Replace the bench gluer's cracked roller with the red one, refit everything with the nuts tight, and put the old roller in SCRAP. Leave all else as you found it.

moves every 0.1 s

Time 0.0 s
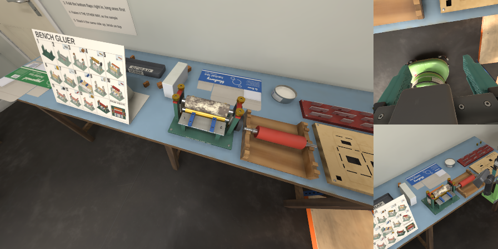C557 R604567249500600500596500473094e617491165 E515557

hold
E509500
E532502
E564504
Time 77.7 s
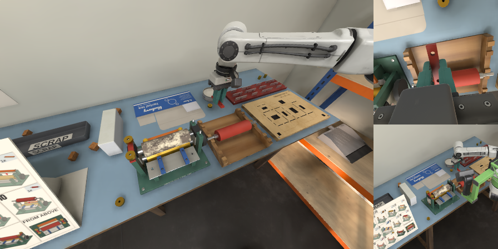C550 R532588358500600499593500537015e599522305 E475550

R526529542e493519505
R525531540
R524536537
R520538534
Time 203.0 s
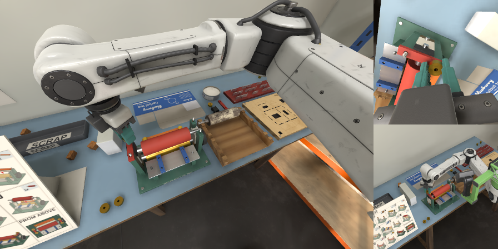C550 R452578303500600500423500564024e537518317 E475550

R500501500500557500500e500496500
R500501499500557500500
R500501499500557500500e501495500
R500501499500557500500
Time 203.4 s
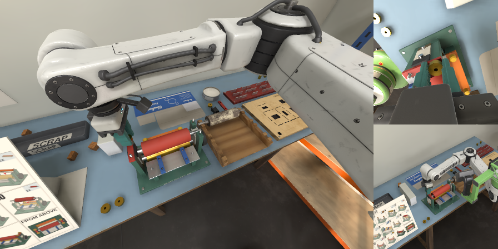C550 R452579303500600500496500600024e537518317 E475550

R500501500500557500500e499494499
R500501500500557500500
R500501500500557500500e499494499
R500501500500557500500
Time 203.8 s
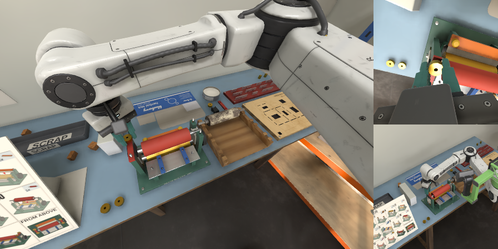C550 R452579303500600500572500570024e536515317 E475550

R499501500500557500500e500493499
R500501500500557500500
R500500500500557500500
R500500500500557500510e500493499
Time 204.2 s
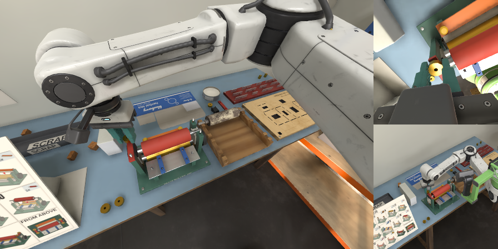C550 R451579303500600500600500493024e536513316 E475550

R500500500500557500500
R500500500500553500500e499490498
R500500500500533500500
R500500500501512500500
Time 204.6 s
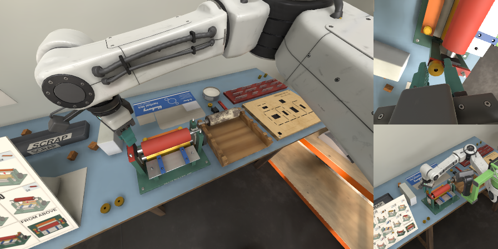C550 R451579303500600500578499438034e536509316 E475550

hold
R500499499500500500500
hold
R500500500
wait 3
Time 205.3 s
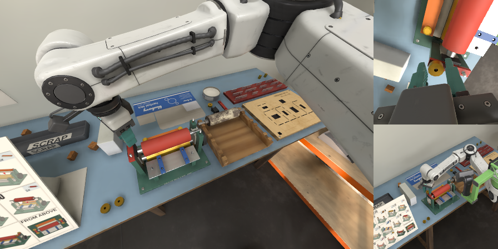C550 R451579303500600500578500437034e536509316 E475550

R500499500500477500500
R500499500500454500500
R500500500500445500500e502508502
R500500500500444500500
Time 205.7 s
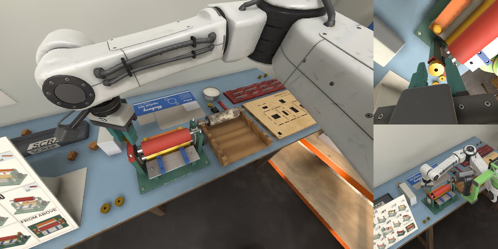C550 R451579303500600500599500485034e536512316 E475550

R500499500500443500500e501505501
R500500500500443500500
R500500500500444500500e501506501
R501500500500444500500
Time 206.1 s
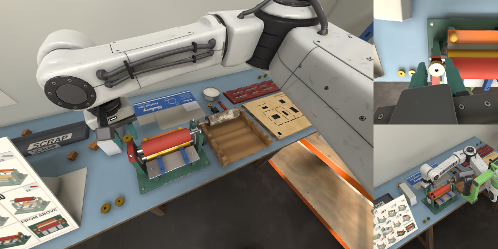C550 R451579303500600500578500563034e536515317 E475550

R500499500500444500500e499503500
R500499499500444500500
R500499499500443500500
R500500500500443500500e501506501
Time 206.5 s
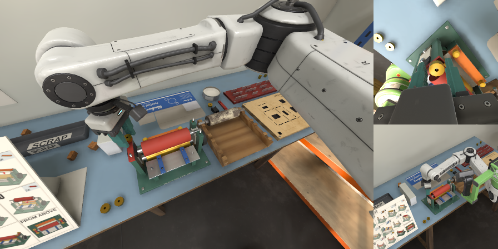C550 R451579303500600500506500600034e536517317 E475550

R500500500501444500500
R500500500501444500500e499502500
R500500500500443500500
R500499500500443500500e499502500
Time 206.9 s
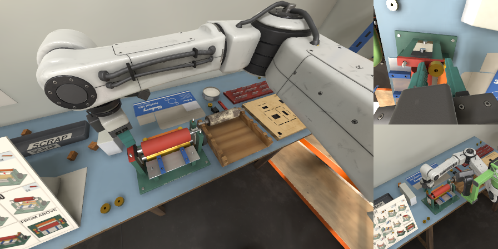C550 R451579303500600500430500571034e536519317 E475550

R500499500500444500500
R501499500500444500500
R501500500500444500500e499503500
R500500500500444500500
